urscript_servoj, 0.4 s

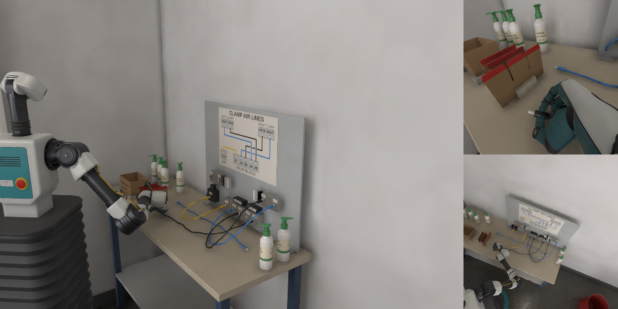R joints -11 41 104 48 -34 48, 462 -351 25, 33 62 -71, 88 -47 0, 1, tips 17 35 107, 19 57 108, 7 44 63, -10 41 57, -21 41 52. Torso joints 401. Base. Camera -1330 -900 809, 96 7 -26, 7 -100 0
servoj([-0.1999, 0.7147, 1.8215, 0.8372, -0.5942, 0.8419])
rq_move(253)
set_thumb([0.017, 0.035, 0.107])
set_index([0.019, 0.057, 0.108])
set_middle([0.007, 0.044, 0.063])
set_ring([-0.010, 0.041, 0.057])
set_little([-0.021, 0.041, 0.052])
set_torso([0.401])
set_base([0.000, 0.000, 0.0000])

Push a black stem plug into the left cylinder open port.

servoj([-0.2286, 0.7764, 1.8202, 1.0132, -0.4869, 0.8143])
rq_move(255)
set_thumb([0.018, 0.041, 0.103])
set_index([0.019, 0.051, 0.105])
set_ring([-0.010, 0.043, 0.056])
set_little([-0.021, 0.041, 0.051])
